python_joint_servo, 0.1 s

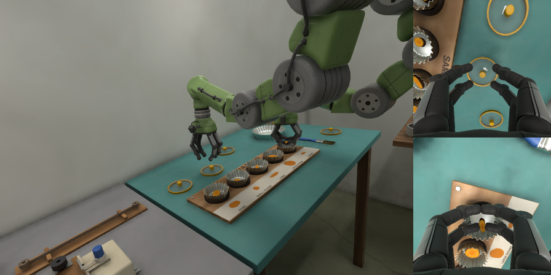R joints 2 -26 56 77 126 135 -71, 433 -224 39, 2 -6 -100, -96 -30 0, 0, tips 18 -8 130, 18 5 130, -18 12 130, -18 -12 130. L joints -13 18 39 48 125 136 -22, 578 103 76, -3 8 -100, 96 30 0, 34, tips 19 26 147, 18 -25 147, -18 -25 147, -18 25 146. Torso joints 705. Base. Camera -82 623 413, 74 -60 -30, -66 -74 -15
right.servo_j([0.031, -0.446, 0.985, 1.338, 2.198, 2.360, -1.231])
right.gripper.move(0.000)
right.move_thumb(0.018, -0.008, 0.130)
right.move_index(0.018, 0.005, 0.130)
right.move_middle(-0.018, 0.012, 0.130)
right.move_ring(-0.018, -0.012, 0.130)
left.servo_j([-0.225, 0.308, 0.677, 0.834, 2.174, 2.371, -0.385])
left.gripper.move(0.034)
left.move_thumb(0.019, 0.026, 0.147)
left.move_index(0.018, -0.025, 0.147)
left.move_middle(-0.018, -0.025, 0.147)
left.move_ring(-0.018, 0.025, 0.146)
torso.move(0.705)
base.move(0.000, 0.000, 0.000)

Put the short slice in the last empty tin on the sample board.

right.move_thumb(0.018, -0.008, 0.129)
right.move_index(0.018, 0.004, 0.130)
right.move_middle(-0.018, 0.010, 0.129)
right.move_ring(-0.018, -0.009, 0.129)
left.servo_j([-0.224, 0.310, 0.676, 0.833, 2.174, 2.370, -0.385])
left.gripper.move(0.035)
left.move_ring(-0.018, 0.025, 0.147)
